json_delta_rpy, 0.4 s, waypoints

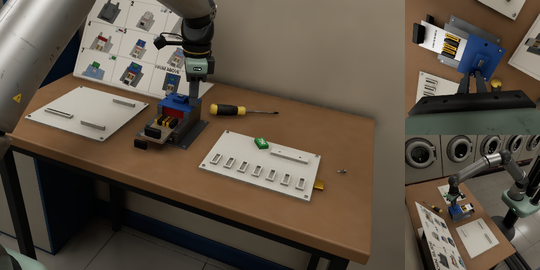R 659 -81 84, 0 0 -100, 89 46 0, 14. Camera -150 -404 513, 80 29 -52, 38 -92 7

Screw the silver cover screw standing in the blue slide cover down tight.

{"arm": {"position": {"x": 0.0, "y": -0.1, "z": -0.6}, "rotation": {"roll": 0.0, "pitch": 0.2, "yaw": 54.5}}}
